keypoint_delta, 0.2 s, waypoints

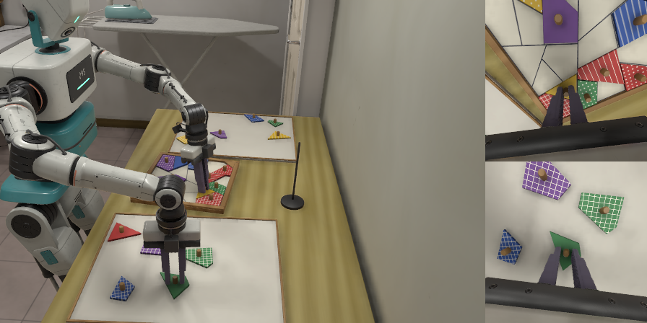R -137 798 775, 0 100 0, 100 0 8, 24. L -98 795 1175, 11 99 -6, 47 0 88, 12. Base. Camera 832, 2 51 86, 100 -4 0

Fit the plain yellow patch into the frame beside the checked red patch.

R500504500500500500500500500 L501502500495499489506499509 B500500500
